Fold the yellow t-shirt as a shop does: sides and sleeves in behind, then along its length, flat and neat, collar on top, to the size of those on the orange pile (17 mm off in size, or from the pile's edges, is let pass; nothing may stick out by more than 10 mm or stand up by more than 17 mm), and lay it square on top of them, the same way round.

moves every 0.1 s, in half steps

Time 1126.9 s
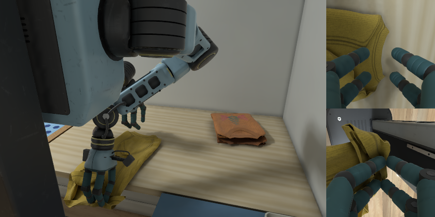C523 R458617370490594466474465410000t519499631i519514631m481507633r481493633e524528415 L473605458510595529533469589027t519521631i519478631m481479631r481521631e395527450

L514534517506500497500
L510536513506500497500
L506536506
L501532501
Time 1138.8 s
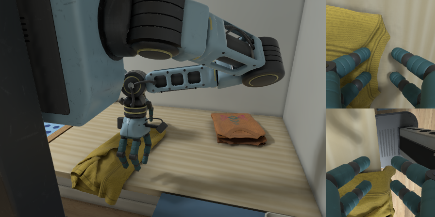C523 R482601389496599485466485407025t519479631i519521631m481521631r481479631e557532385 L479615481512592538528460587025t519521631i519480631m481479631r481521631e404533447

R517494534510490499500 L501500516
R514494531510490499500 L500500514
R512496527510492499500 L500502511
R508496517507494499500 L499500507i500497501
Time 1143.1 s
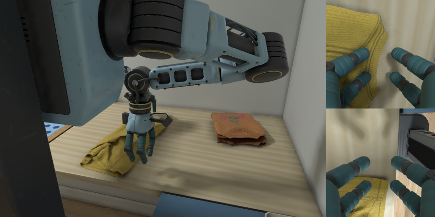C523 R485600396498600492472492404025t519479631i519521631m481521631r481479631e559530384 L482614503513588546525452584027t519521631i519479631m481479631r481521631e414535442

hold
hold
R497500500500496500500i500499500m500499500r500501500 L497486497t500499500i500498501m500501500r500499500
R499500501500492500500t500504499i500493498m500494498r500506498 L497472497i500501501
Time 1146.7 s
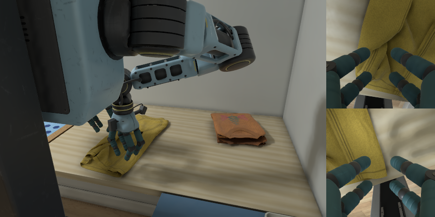C523 R472603404500600500580500440024t519480632i519520631m481520631r481481631e546527402 L447598436500600500600500492025t519520631i519479631m481480631r481520631e377517452

R482508504500478500500 L481514463500528500500
R482508504501480499500 L481514466500526500500
R483506503500482500500 L483514469500524500500
R486506503500484500500 L485514470500522500500
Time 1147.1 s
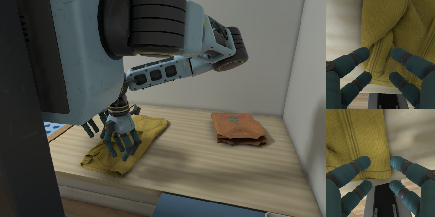C523 R469604405500600500587500450024t519480632i519520631m481520631r481481631e542528405 L444600430500600500597500477025t519520631i519479631m481480631r481520631e376518452

R486506503500484500500 L488512473500520500500
R486506503501486501500 L488512476500518500500
R487506501501486501500e484496513 L487512479500516500500
R487504501500488500500 L489512480500516500500
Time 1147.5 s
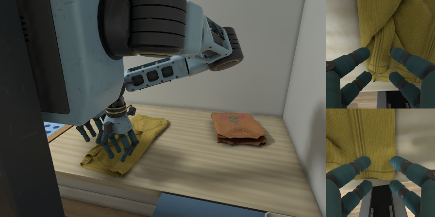C523 R467606406500600500591500458024t519480632i519520631m481520631r481481631e540528407 L442603426500600500594500467025t519520631i519479631m481480631r481520631e376519452

R490504501500488500500 L490510482500516500500
R490504501500488500500 L492510483500514500500
L494506486
L497504491500504500500
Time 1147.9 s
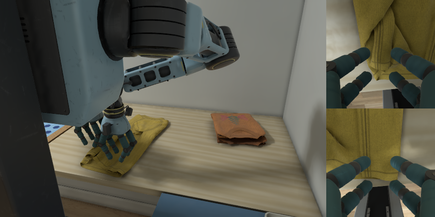C523 R465606406500600500593500464024t519480632i519520631m481520631r481481631e538527408 L441604424500600500591500460025t519520631i519479631m481480631r481520631e376520451

R499500499
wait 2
R499502499 L500500500500502500500
R497504500 L500502500
R497508500 L499506501500504500500
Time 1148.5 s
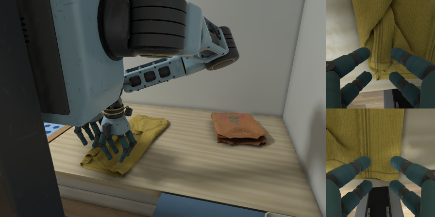C523 R465607406500600500593500464024t519480632i519520631m481520631r481481631e538528408 L440605424500600500591500459025t519520631i519479631m481480631r481520631e376520451

R496512501 L497508500500506500500
R494516500 L497510500500506500500
R494518500 L497512500500508500500
R497520500 L497516500501508501500
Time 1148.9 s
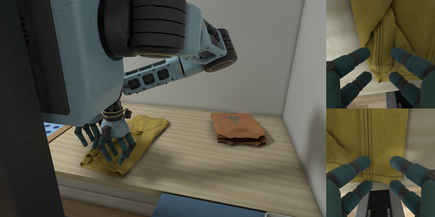C523 R464609407500600500593500464024t519480632i519520631m481520631r481481631e536529409 L440606424500600500590500456025t519520631i519479631m481480631r481520631e376520451

R499522499 L497518500501510501500
R499522499 L500520500
R500522497 L501518499
R500518497 L501516499
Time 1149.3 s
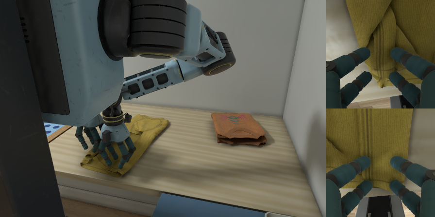C523 R464613407500600500593500464024t519480632i519520631m481520631r481481631e535531408 L440609425500600500588500452025t519520631i519479631m481480631r481520631e377522451

R499516499 L500514497
R500512500 L499514499
R500510500 L499512499
hold
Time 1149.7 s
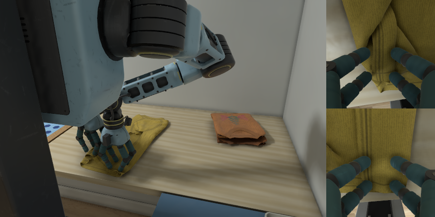C523 R464616407500600500593500464024t519480632i519520631m481520631r481481631e535533408 L440612425500600500588500452025t519520631i519479631m481480631r481520631e377523451

hold
Rt500500499r500499500
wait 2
Rt500499500 Lt500499500i500502500m500501500r500499500
Lt500493498i500510497m500509497r500491497
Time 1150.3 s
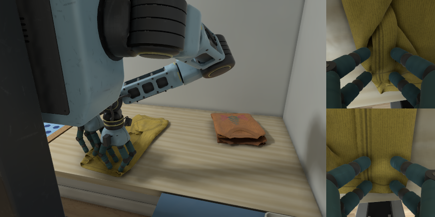C523 R464616407500600500593500464024t519480631i519520631m481520631r481480631e535533408 L440613425500600500588500452023t519519631i519480631m481481631r481519631e377524451

Lt500488496i500518494m500518494r500483494
Lt500487495i500520492m500520492r500480492
Lt500490497i500515494m500515494r500485494
Rr500499500 Lt500496499i500506498m500508497r500492497
Lt500496499
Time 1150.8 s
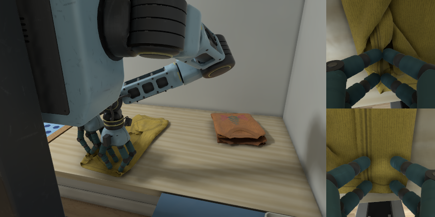C523 R464616407500600500593500464024t519480631i519520631m481520631r481480631e535533408 L440613425500600500588500452000t519509628i519494627m481492628r481508628e377524451

Rt500500501i500501501 Lt500495498i500508497m500510496r500490496
Lt500492497i500511495m500513494r500486494
Rr500499501 Lt500484492i500523486m500525485r500475485
Lt500478487i500530478m500533476r500467476
Lt500477486i500531476m500534474r500466474
Li500531476m500534474
Rr500498500 Lt500477486
hold
Rt500499500
Lr500465474
Rt500499499
Ri500500499
Lm500535473
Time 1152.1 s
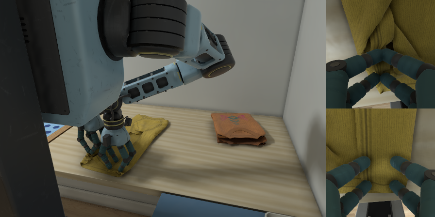C523 R464616407500600500593500464024t519479630i519520631m481520631r481479631e535533408 L440613425500600500588500452000t519506628i519497626m481492628r481507628e377524451

Rr500500501 Lr500466473
Ri500498500m500498500r500501500
Rt500504499i500492498m500492498r500508498
Rt500508498i500487496m500487496r500513496
Rt500509497i500487495m500487495r500514495
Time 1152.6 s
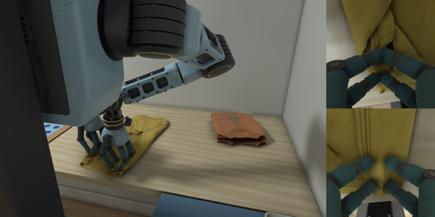C523 R464616407500600500593500464011t519485629i519511628m481511629r481488629e535533408 L440613425500600500588500452000t519506628i519497626m481492628r481507628e377524451

R500500497t500505499i500493498m500493498r500507498
Rt500501501i500499501m500499500r500501500 L500496497
Rt500498501i500503502m500501501r500499501 L499494496
Rt500498501i500503502m500502501r500498501 L499492496
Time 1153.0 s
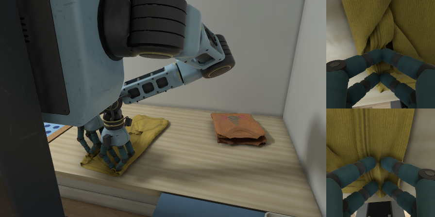C523 R464616407500600500593500464006t519487629i519509628m481510628r481489629e535533408 L440612425500600500588500452000t519506628i519497626m481492628r481507628e377523451

Rt500498501i500503502m500502502r500498501 L496490496
Ri500503501m500502501r500498501 L496488496
Rt500499501i500503501m500502501r500498501 L494486494
Rm500502501r500498501 L493484493
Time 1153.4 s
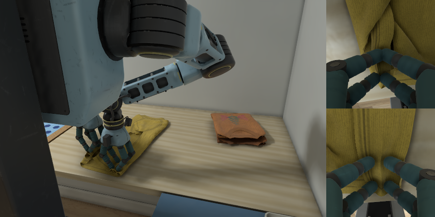C523 R464616407500600500593500464010t519485630i519511630m481512630r481488630e535533408 L439610424500600500588500452000t519506628i519497626m481492628r481507628e376522451

Ri500502501 L492484491500498500500
L490486493
L490488493500496500500
L489488494
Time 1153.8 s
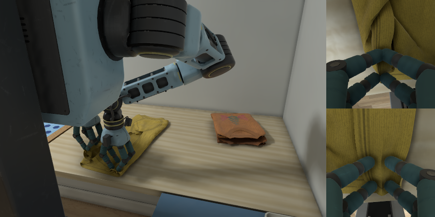C523 R464616407500600500593500464012t519485630i519513630m481513630r481487630e535533408 L438608423500600500588500453000t519506628i519497626m481492628r481507628e374521451

L490490496
L490492496500498500500
L493494496
hold
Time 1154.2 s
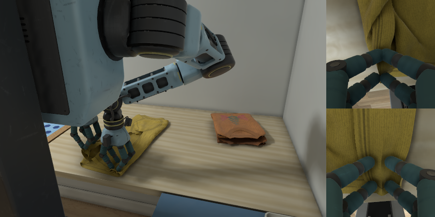C523 R464616407500600500593500464012t519485630i519513630m481513630r481487630e535533408 L436606423500600500589500454000t519506628i519497626m481492628r481507628e372520451

hold
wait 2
L497498497
L496494499
L494490497500502500500
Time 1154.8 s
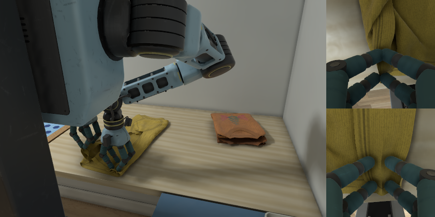C523 R464616407500600500593500464012t519485630i519513630m481513630r481487630e535533408 L436606423500600500589500454000t519506628i519497626m481492628r481507628e372520451

L493488499
L492486497
L490486498500502500500e489484500
L489484500500504500500t500503504i500496505m500494503r500506503e489480500
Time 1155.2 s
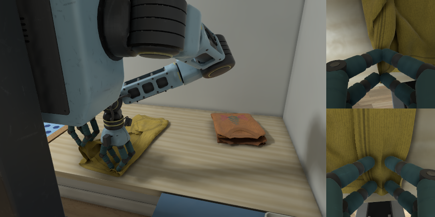C523 R464616407500600500593500464012t519485630i519513630m481513630r481487630e535533408 L434604423500600500588500453000t519506628i519497627m481492628r481507628e370519450

L486482500
L484482501500504500500t500501502
L484482501500504500500t500496500i500502501
L484484501500504500500t500495500i500504500
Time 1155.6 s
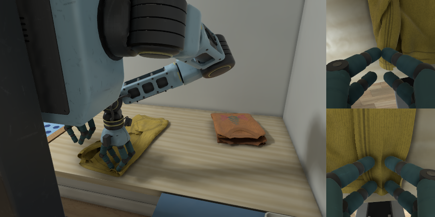C523 R464616407500600500593500464012t519485630i519513630m481513630r481487630e535533408 L432601423501600500587500451000t519507631i519494631m481487631r481512631e367515450

L489488500t500495500i500505500
Lt500496498i500507497m500506498r500494498
Lt500496498m500507498r500493498
Lt500496498
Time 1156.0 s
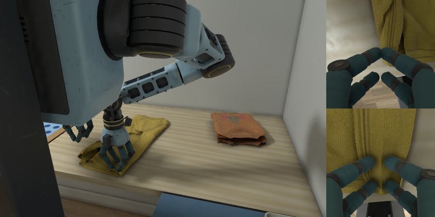C523 R464616407500600500593500464012t519485630i519513630m481513630r481487630e535533408 L430599423500600500587500450000t519507631i519494632m481491630r481509630e365514450

Li500507497
L501502499t500499499i500503498m500499500r500501500
L504504496t500507500i500493500m500493501r500508501
L504506493500498500500t500516500i500484500m500486502r500515502
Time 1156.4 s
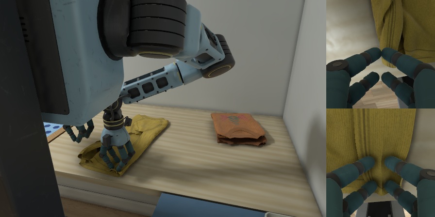C523 R464616407500600500593500464012t519485630i519513630m481513630r481487630e535533408 L431600423500600500587500450003t519510631i519491631m481489630r481511630e366515450

L506508492t500516500i500482500m500485501r500515501
L506510492500496500500
L507514493i500494500
L509516492500496500500
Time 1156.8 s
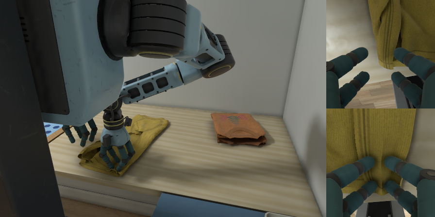C523 R464616407500600500593500464012t519485630i519513630m481513630r481487630e535533408 L432602422500600500588500452031t519524631i519477631m481477631r481523631e367516450

L509518492500496500500i500499500
L509520492500496500500
L509522492500494500500
L506526492
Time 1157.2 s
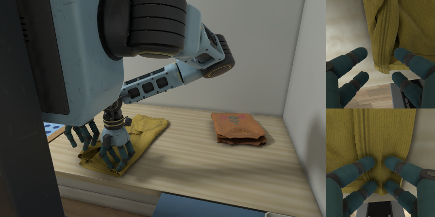C523 R464616407500600500593500464012t519485630i519513630m481513630r481487630e535533408 L433606421500600500589500454032t519524631i519476632m481476631r481524631e370519450

L504526493501496501500
L503526494
L501524496
L501522496
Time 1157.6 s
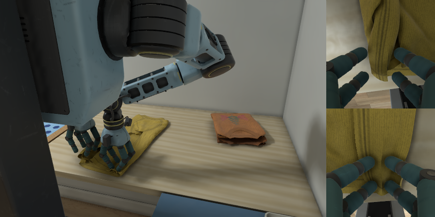C523 R464616407500600500593500464012t519485630i519513630m481513630r481487630e535533408 L434610420499600500590501455033t519524631i519476632m481476631r481524631e372522450

L500520497
L500518497
L500516497
L500512497
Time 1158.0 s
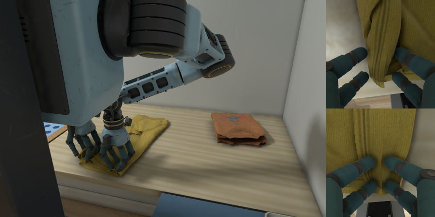C523 R464616407500600500593500464012t519485630i519513630m481513630r481487630e535533408 L434614420499600500590501456033t519524631i519476632m481476631r481524631e373524450

L500510497
L500508500
hold
hold
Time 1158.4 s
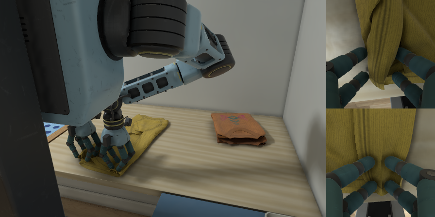C523 R464616407500600500593500464012t519485630i519513630m481513630r481487630e535533408 L434615420499600500590501456033t519524631i519476632m481476631r481524631e373525450

hold
L500498497
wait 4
Lt500495500i500506500m500505500r500495500
hold
Lt500495500i500506500m500505500r500495500
Lt500495500i500506500m500505500r500495500
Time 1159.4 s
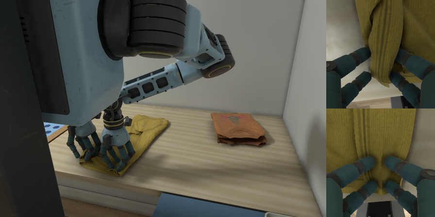C523 R464616407500600500593500464012t519485630i519513630m481513630r481487630e535533408 L434615420499600500590501456023t519519631i519481632m481480631r481519631e373525450

Lt500495500i500506500m500505500r500495500
Lt500495500i500506500m500505500r500495500
Lt500495500i500506500m500505500r500495500
Lt500495500i500506500m500505500r500495500
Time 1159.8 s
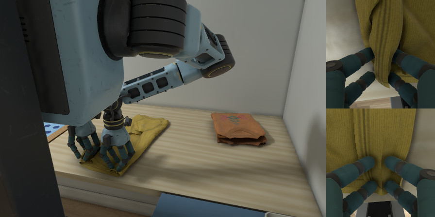C523 R464616407500600500593500464012t519485630i519513630m481513630r481487630e535533408 L434615420499600500590501456010t519513631i519488632m481486631r481514631e373525450

Lt500495500i500506500m500505500r500495500
Lt500495500i500506500m500505500r500495500
Lt500494500i500506499m500505500r500495500
Lt500494499i500507499m500505500r500495500
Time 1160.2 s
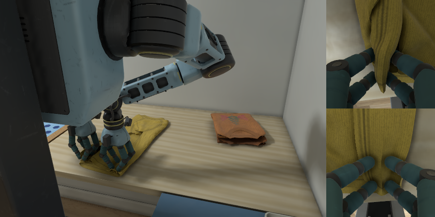C523 R464616407500600500593500464012t519485630i519513630m481513630r481487630e535533408 L434615420499600500590501456002t519509632i519492632m481490631r481509631e373525450

Li500506499m500506500r500494500
Lt500498498i500504498m500507499r500493499
Lt500498499m500508499r500492499
Lt500490496i500514494m500513494r500487494
Lt500479489i500531482m500529481r500471481
Lt500470481i500543467m500542466r500459466
Lt500468477i500545461m500544461r500456461
Lt500468478m500544462
Lr500457462
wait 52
L499498499
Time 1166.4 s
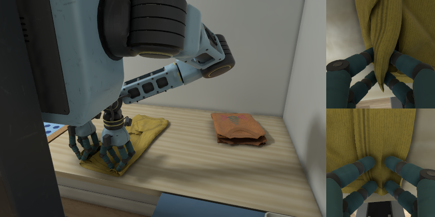C523 R464616407500600500593500464012t519485630i519513630m481513630r481487630e535533408 L434615420499600500590501456000t519508632i519492632m481492633r481508633e373525450

L499494499
L499490499
L499486499500502500500
L499484499
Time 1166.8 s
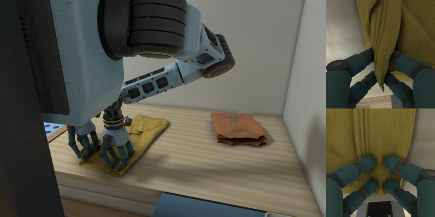C523 R464616407500600500593500464012t519485630i519513630m481513630r481487630e535533408 L434613420499600500589501455000t519508632i519492632m481492633r481508633e373524450

L497482500500504500500
L497480500
L496478501500504500500
L494476503500504500500
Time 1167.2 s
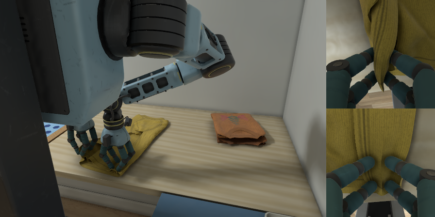C523 R464616407500600500593500464012t519485630i519513630m481513630r481487630e535533408 L433610420500600500588500453000t519508632i519492632m481492633r481508633e372522450

L494476503500506500500
L493476504
L490478504500504500500
L489480503500504500500e486478500
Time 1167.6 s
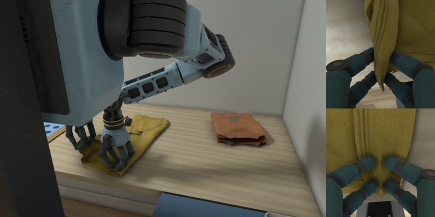C523 R464616407500600500593500464012t519485630i519513630m481513630r481487630e535533408 L432606421500600500587500451000t519508632i519492632m481492633r481508633e369519450

L490482504500504500500
L491484503500504500500
L494486503
L494490503500502500500
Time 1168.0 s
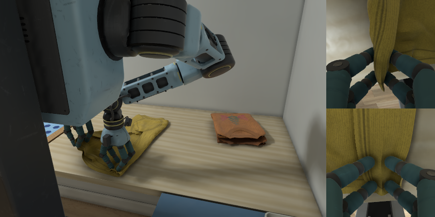C523 R464616407500600500593500464012t519485630i519513630m481513630r481487630e535533408 L430603422500600500586500449000t519508632i519492632m481492633r481508633e367516450

L494492503500502500500
hold
hold
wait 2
Rt500502499i500497499m500497499r500502499
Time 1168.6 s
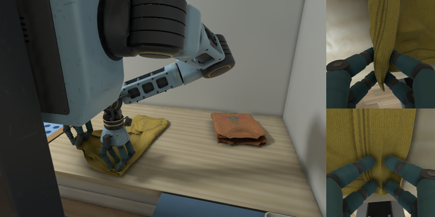C523 R464616407500600500593500464012t519485630i519513630m481513630r481487630e535533408 L430602423500600500586500448000t519508632i519492632m481492633r481508633e366516450

Rt500511496i500483493m500483493r500516493
Rt500521490i500470482m500470482r500530483
Rt500525485i500464472m500464472r500536473
Rt500524485r500536473
Ri500466473
hold
hold
hold
hold
R500498497
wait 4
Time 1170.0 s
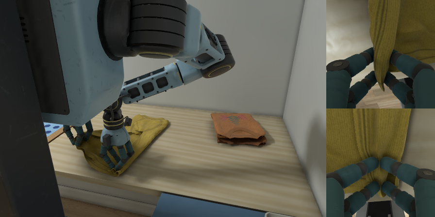C523 R464616407500600500593500464000t519490628i519506628m481508629r481492629e535533408 L430602423500600500586500448000t519508632i519492632m481492633r481508633e366516450

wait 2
R500496500
R497492500
R496486501
R494482500
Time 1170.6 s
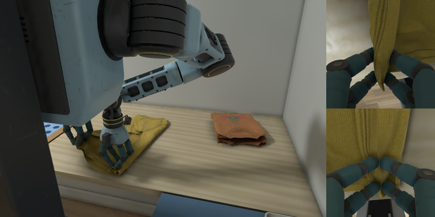C523 R464615407500600500593500464000t519490628i519506628m481508629r481492629e535532408 L430602423500600500586500448000t519508632i519492632m481492633r481508633e366516450

R491480503
R489480503
R484482504
R486484503
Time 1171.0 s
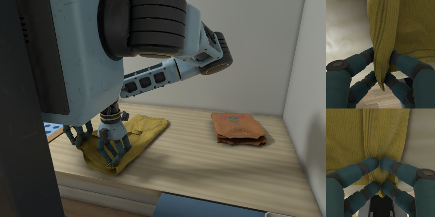C523 R462611408500600500593500464000t519490628i519506628m481508629r481492629e534531409 L430602423500600500586500448000t519508632i519492632m481492633r481508633e366516450

R489488503
hold
R499498499
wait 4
R503500497
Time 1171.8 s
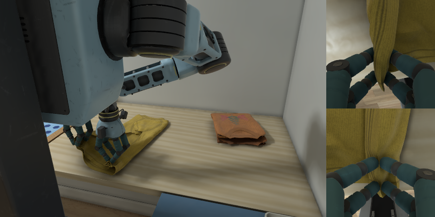C523 R461610408500600500593500464000t519490628i519506628m481508629r481492629e533531410 L430602423500600500586500448000t519508632i519492632m481492633r481508633e366516450

hold
hold
hold
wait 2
R497498500
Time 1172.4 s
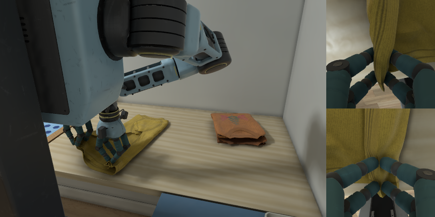C523 R461610408500600500593500464000t519490628i519506628m481508629r481492629e533531410 L430602423500600500586500448000t519508632i519492632m481492633r481508633e366516450

R496498501
R493498501500502500500 L500500497500500497500
R492498500 L499500499
R490498501500504500500 L497500497499500496500
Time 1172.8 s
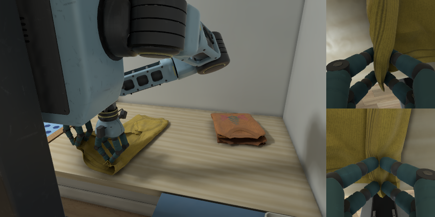C523 R460610409500600500593500463000t519490628i519506628m481508629r481492629e532531410 L430603423501600500586499449000t519508632i519492632m481492633r481508633e365516449

R489498503
R486498506500504500500 L499500499499500496500
R484498504501504501500 L499500499499502496500
R483500505501506501500 L499502499497502494500
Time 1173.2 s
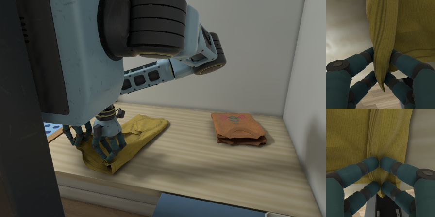C523 R457610410500600500592500461000t518490628i519506628m481508629r481492629e530531411 L429603423503600499585496448000t519508632i519492632m481492633r481508633e363516449

R483504505 L497502497497500494500
R484506507500506500500
R486508506 L497500497499500496500
R489510503500504500500 L499500499499500496500
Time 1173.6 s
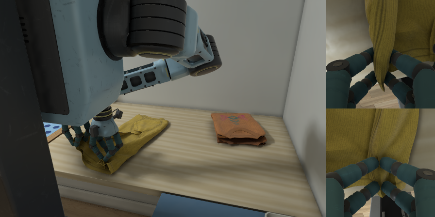C523 R455611411500600500591500458000t518490628i519506628m481508629r481492629e528533412 L429603423506600497585493448000t519508632i519492632m481492633r481508633e361516448

R493510501500504500500 L499500499499500496500
R494510500 L499502499499500496500
R497510500
R499508499501502501500 L499500499500500497500
